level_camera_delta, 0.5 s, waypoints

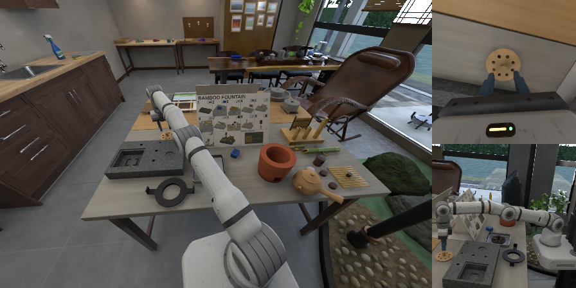R -311 534 717, 0 100 0, 93 0 37, 42. Base. Camera 606, 0 68 73, 100 0 0

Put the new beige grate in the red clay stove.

R497552501 B500500500
